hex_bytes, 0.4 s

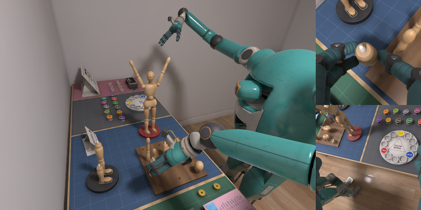R 78 166 1129, -40 67 -63, -65 28 71, 126, tips 0 -75 146, 12 74 147, -12 74 147. L 5 456 391, -64 74 21, 48 17 86, 23, tips 0 20 146, 12 -20 147, -12 -20 147. Base. Camera 584, 2 49 87, 100 -4 0

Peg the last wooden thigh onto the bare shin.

800800800800800800000800800800800800800800800800B4256298D75B8348CFEEF800800800800800800800800800800800800
